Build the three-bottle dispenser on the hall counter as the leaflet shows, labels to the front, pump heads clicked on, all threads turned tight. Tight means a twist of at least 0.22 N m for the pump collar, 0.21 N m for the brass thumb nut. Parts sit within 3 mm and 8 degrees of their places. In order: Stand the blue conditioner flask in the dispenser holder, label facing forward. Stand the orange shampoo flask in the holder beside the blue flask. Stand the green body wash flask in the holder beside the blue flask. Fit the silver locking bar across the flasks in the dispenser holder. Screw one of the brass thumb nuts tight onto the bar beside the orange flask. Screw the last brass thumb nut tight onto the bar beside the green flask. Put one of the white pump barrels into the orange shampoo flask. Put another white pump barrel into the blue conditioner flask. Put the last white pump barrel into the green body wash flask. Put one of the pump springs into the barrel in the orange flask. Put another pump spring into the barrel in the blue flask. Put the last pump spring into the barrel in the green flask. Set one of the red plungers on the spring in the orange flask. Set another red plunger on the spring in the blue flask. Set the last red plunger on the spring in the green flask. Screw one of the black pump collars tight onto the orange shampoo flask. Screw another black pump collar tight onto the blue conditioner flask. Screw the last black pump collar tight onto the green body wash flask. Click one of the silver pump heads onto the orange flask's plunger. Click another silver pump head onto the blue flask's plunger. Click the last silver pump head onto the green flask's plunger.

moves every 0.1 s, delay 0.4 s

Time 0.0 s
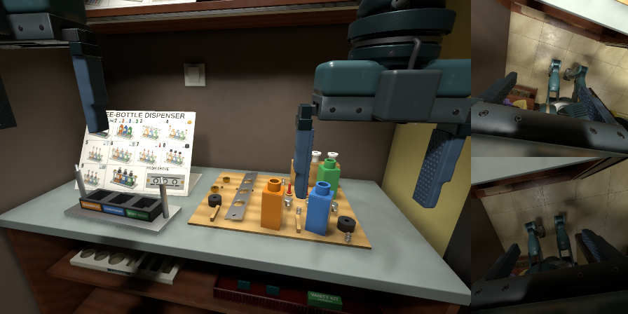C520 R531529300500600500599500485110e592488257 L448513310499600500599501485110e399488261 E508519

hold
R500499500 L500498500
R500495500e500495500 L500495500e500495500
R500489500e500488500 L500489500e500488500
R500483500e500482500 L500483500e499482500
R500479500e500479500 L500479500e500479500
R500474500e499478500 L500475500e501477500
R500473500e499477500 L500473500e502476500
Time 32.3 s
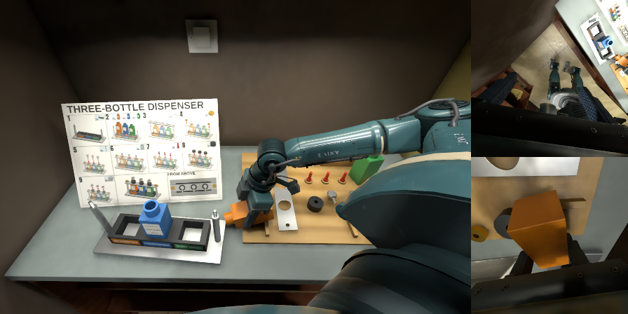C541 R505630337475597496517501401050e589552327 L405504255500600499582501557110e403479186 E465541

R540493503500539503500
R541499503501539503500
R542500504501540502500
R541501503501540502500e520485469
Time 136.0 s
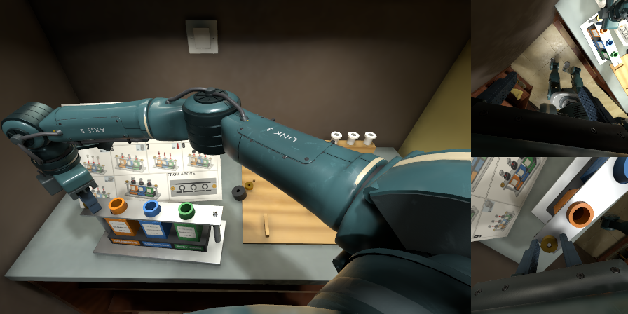C541 R415604327499600500589501455037e491545323 L405505255500600499582501557110e403479185 E465541

R500500500500443499485
R500500500500462499500
R500500500
R500500500500497500500
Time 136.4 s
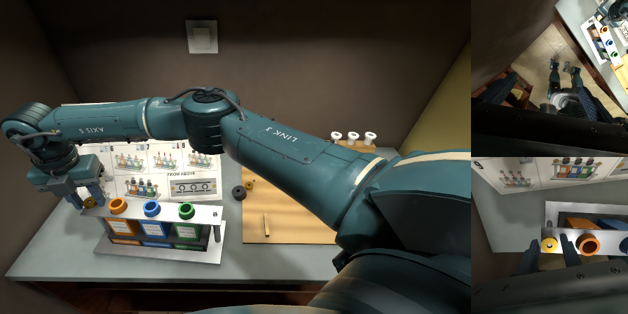C541 R415604327499600500592501539037e491545323 L405505255500600499582501557110e403479185 E465541

R500500500500504500500
R500500500500524500494
R500500500500547501500
R500500500500558501500
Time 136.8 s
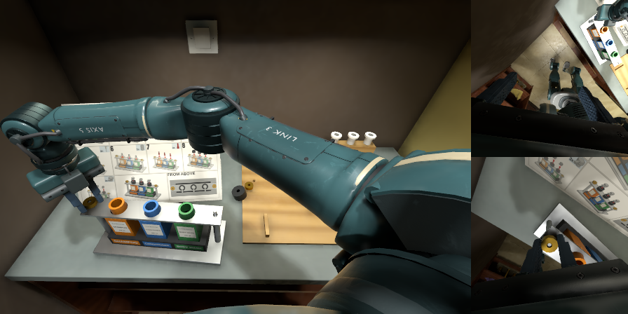C541 R415604327499600500567500574027e491545323 L405505255500600499582501557110e403479185 E465541

R500500500500561501500
R500500500500561501500
R500500500500561501500
R500500500500561501500
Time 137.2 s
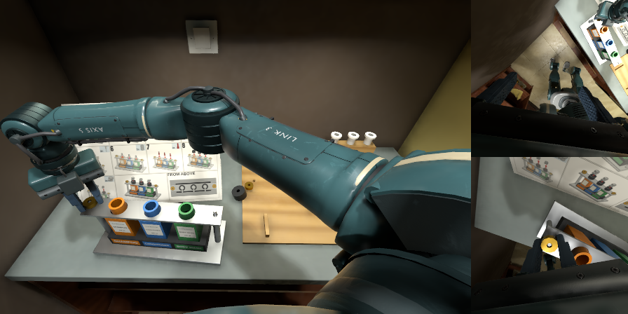C541 R415604327499600500587500549027e491545323 L405505255500600499582501557110e403479185 E465541

R500500500500561501500
R500500500500561501500
R500500500500561501500
R500500500501562501500e503504501
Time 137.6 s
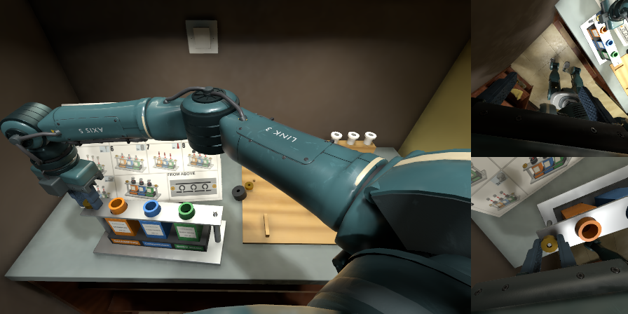C541 R415604327500600500594500465027e491545323 L405505255500600499582501557110e403479185 E465541

R500500500501561501500
R500500500500561501500
R500500500500561501500
R500500500500561500500
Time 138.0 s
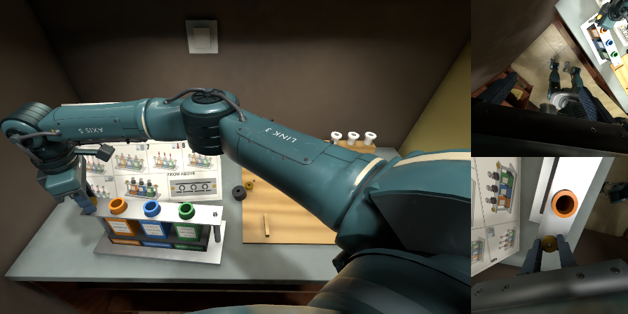C541 R415604327500600500533500406027e491546323 L405505255500600499582501557110e403479185 E465541

R500500500500561500500
R500500500500562500500
R500500500500561501500
R500500500500561501500
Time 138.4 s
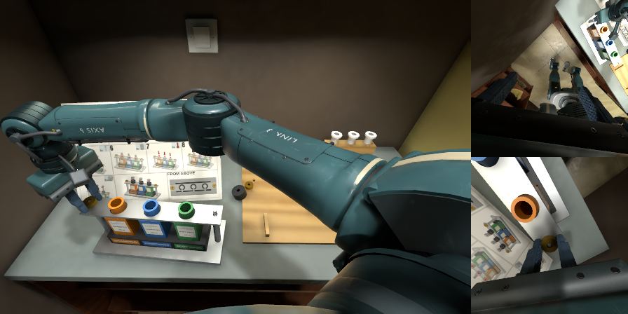C541 R415604327499600500441499420027e491546323 L405504255500600499582501557110e403479186 E465541

R500500500500561501500
R500500500500562500500
R500500500500562501500
R500500500500562501500
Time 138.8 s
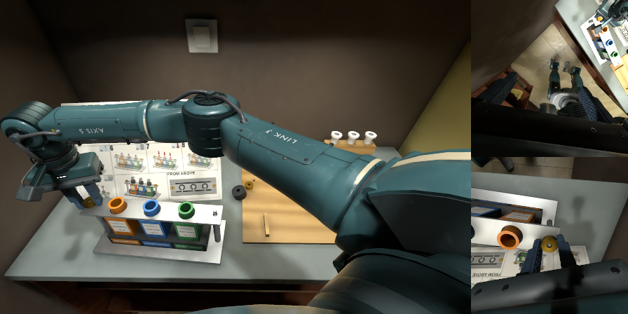C541 R415604327499600500401499483027e491547323 L405504255500600499582501557110e403479186 E465541

R500500500500558501500
R500500500500537500500
hold
hold
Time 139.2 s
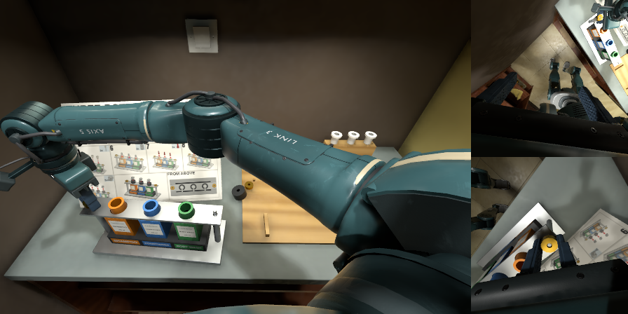C541 R415604327499600500423500564027e491547323 L405504255500600499582501557110e403479186 E465541

R500500500500500500500
R500500500500500500510
hold
hold
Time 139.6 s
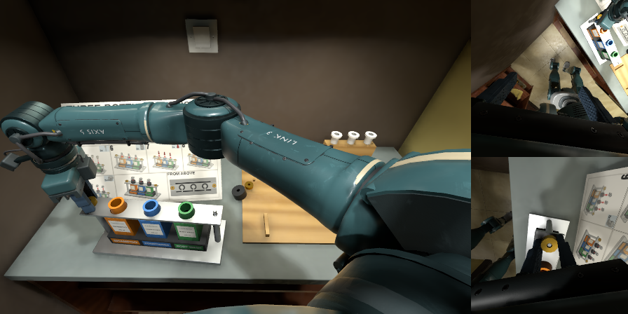C541 R415604327499600500469500595027e491548323 L405504255500600499582501557110e403479186 E465541

hold
R500500500500496500500
R500500500500476500500
R500500500500455500500
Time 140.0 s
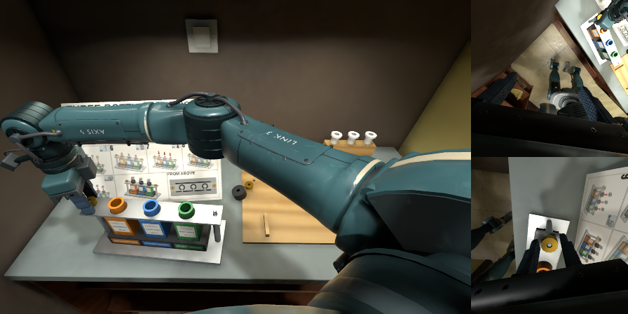C541 R415604327499600500469500595037e491548323 L405504255500600499582501557110e403479186 E465541

R500500500500443500500
R500500500500440500500
R500500500500440499500
R500500500501441499500
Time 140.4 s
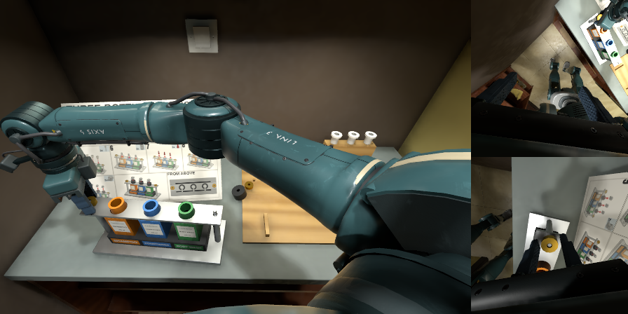C541 R415604327499600500449500586037e491547323 L405504255500600499582501557110e403479186 E465541

R500500500500441500500
R500500500500440500500
R500500500500440499500
R500500499500440499500
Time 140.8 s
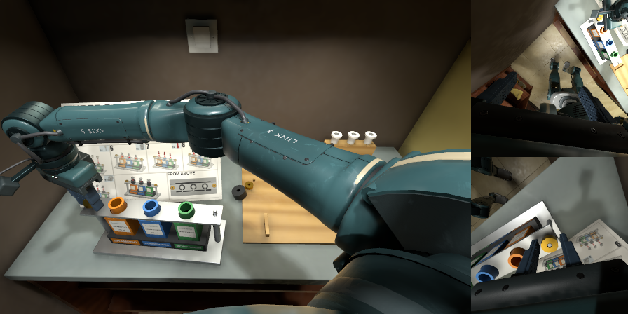C541 R415604327499600500402500518037e491547323 L405504255500600499582501557110e403479186 E465541

R500500500500440499500
R500500501500440500500
R500500500500440500500
R500500500500440500500
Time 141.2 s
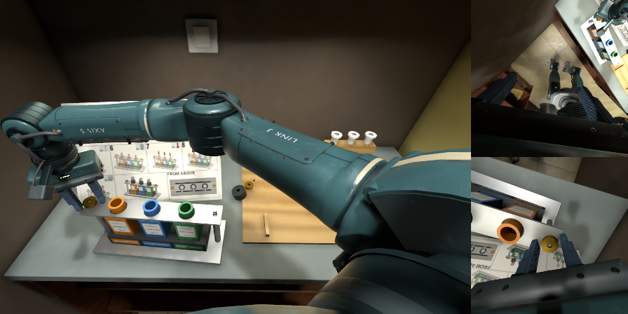C541 R415604327499600500422500438037e491546323 L405504255500600499582501557110e403479186 E465541

R500500500500440499500
R500500500500441499500
R500500500500440500500
R500499500500439500500
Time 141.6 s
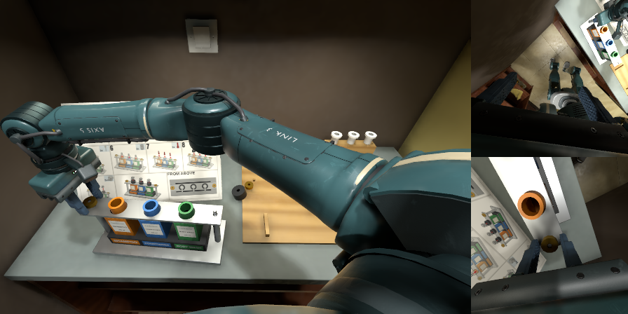C541 R415604327499600500485500401037e491546323 L405504255500600499582501557110e403479186 E465541

R500499500500440499500
R499500499500440499500
R500501500500440499500
R500500500500444500483
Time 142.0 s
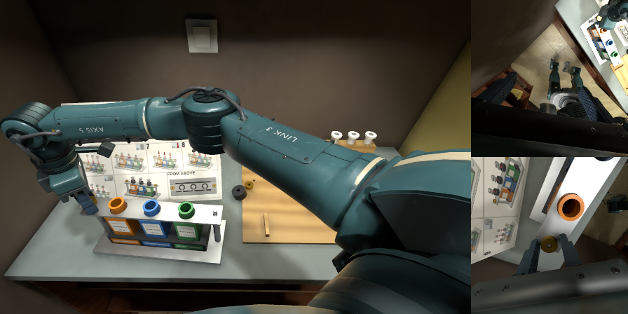C541 R415604327499600500573501432037e491545323 L405504255500600499582501557110e403479186 E465541

R500500500500463500500
R500500500
hold
R500500500500504500500
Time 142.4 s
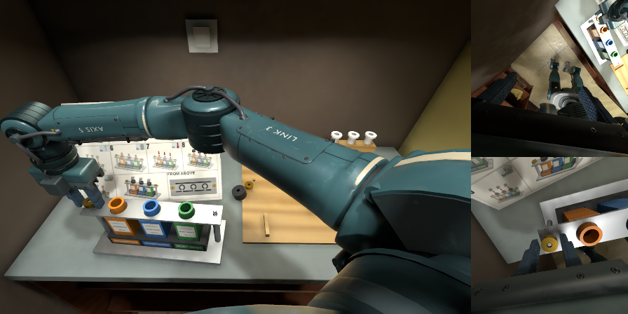C541 R415604327499600500600501510036e491545323 L405504255500600499582501557110e403479186 E465541

R500500500500524500493
R500500500500546500504
R500500500500558500500
R500500500500560500500
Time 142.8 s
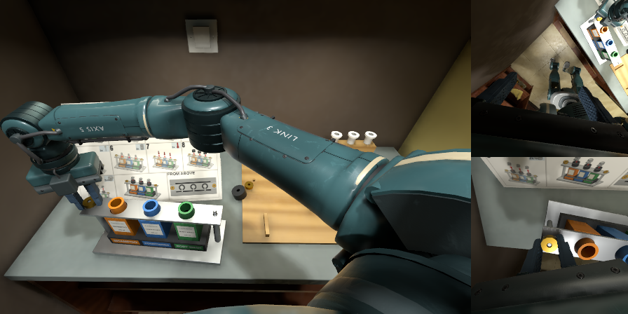C541 R415604327499600500595501531026e491545323 L405504255500600499582501557110e403479186 E465541

R500500500500561501500
R500500500500561501500
R500500500500561501500
R500501500500561501500
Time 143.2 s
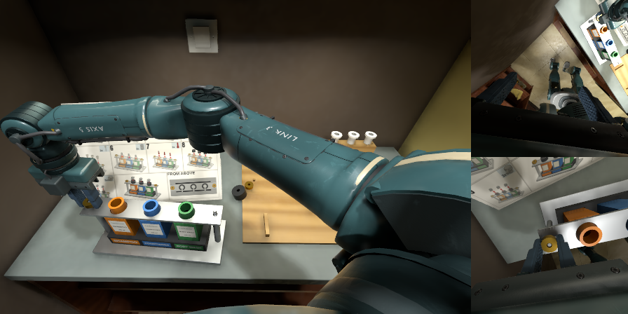C541 R415604327499600500598501479026e491545323 L405504255500600499582501557110e403479186 E465541

R500501500500560501500e503504501
R500501500501559501500
R500500500501548501500
R500500500500536501500
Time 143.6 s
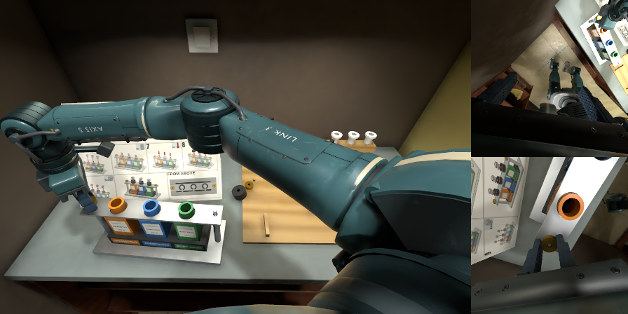C541 R415604327500600500537500407026e491545323 L405504255500600499582501557110e403479186 E465541

R500500500500529500500
R500500500500528500500
R500500500500528500500
R500500500500528500500
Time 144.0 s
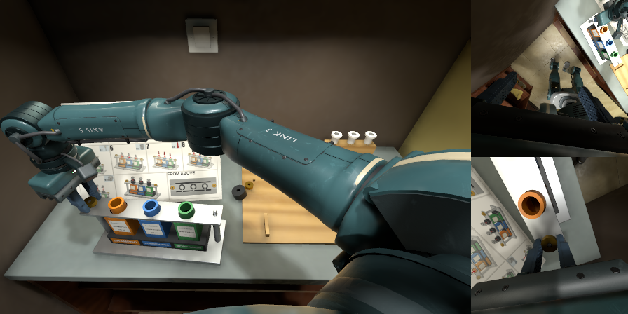C541 R415604327499600500463500407026e491546323 L405504255500600499582501557110e403479186 E465541

R500500500500527501500
R500500500500528501500
R500500500500528500500
R500500500500528500500
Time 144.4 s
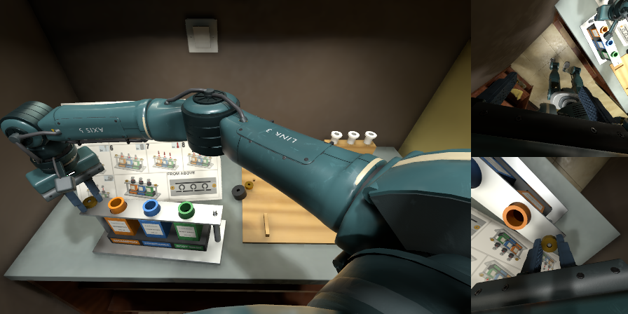C541 R415604327500600500430500429026e491546323 L405504255500600499582501557110e403479186 E465541

R500500500500528500500
R500500500500527501500
R500500500500521501500
R500500500500490500500
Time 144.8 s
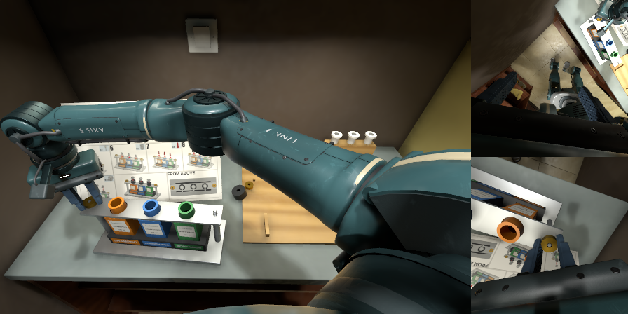C541 R415604327499600500410499457026e491546323 L405504255500600499582501557110e403479186 E465541

hold
hold
hold
hold
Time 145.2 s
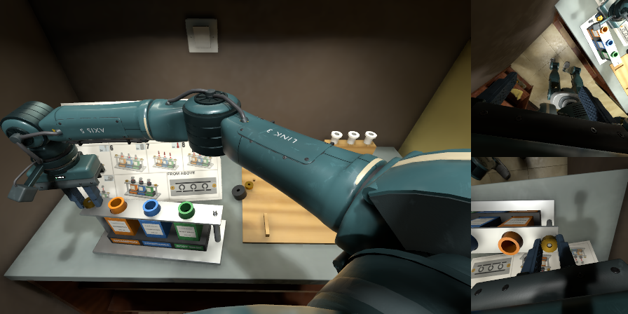C541 R415604327499600500400499491026e491546323 L405504255500600499582501557110e403479186 E465541

R500500500500506500500
R500500500500513500500
R500500500500518500500
R500500500500517500500
R500500500500511500500
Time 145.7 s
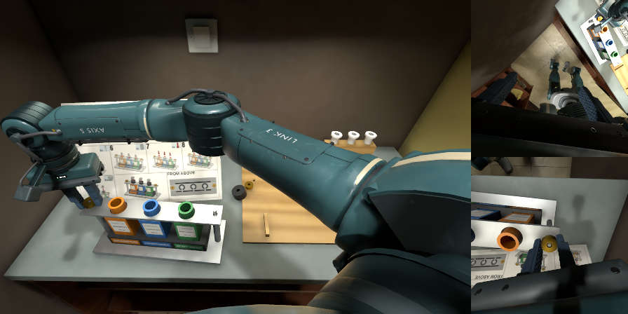C541 R415604327499600500403499477026e491546323 L405504255500600499582501557110e403479186 E465541

R500500500500506500500
hold
hold
hold
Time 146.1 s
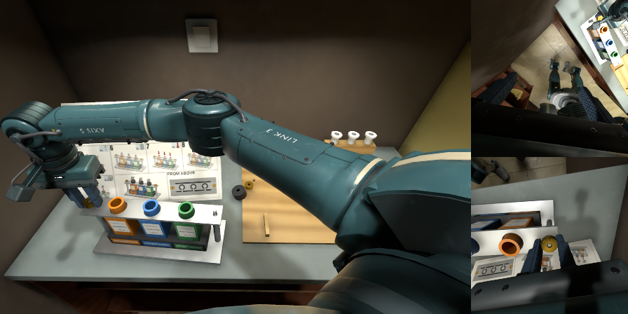C541 R415604327499600500400499497026e491546323 L405504255500600499582501557110e403479186 E465541

R500500500500501500512
hold
hold
hold
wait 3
